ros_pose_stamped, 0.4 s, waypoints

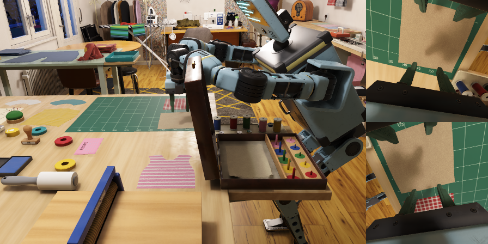R 607 43 77, 0 -2 -100, 100 -9 1, 50. L 617 161 76, 0 -1 -100, -100 10 -1, 50. Base. Camera 691 1332 523, -7 -92 -40, -100 9 -3
right_pose: {position: {x: 0.6074, y: 0.0434, z: 0.0771}, orientation: {x: 0.739, y: 0.674, z: -0.006, w: 0.009}}
right_gripper: {position: 0.0497}
left_pose: {position: {x: 0.6167, y: 0.1612, z: 0.0757}, orientation: {x: 0.672, y: -0.741, z: 0.007, w: 0.003}}
left_gripper: {position: 0.0499}
base: {forward: 0.0000, left: 0.0000, turn_left: 0.000}

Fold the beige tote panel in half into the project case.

right_pose: {position: {x: 0.6015, y: 0.0467, z: 0.0137}, orientation: {x: 0.739, y: 0.674, z: -0.005, w: 0.009}}
left_pose: {position: {x: 0.6134, y: 0.1639, z: 0.0140}, orientation: {x: 0.672, y: -0.741, z: 0.003, w: 0.004}}
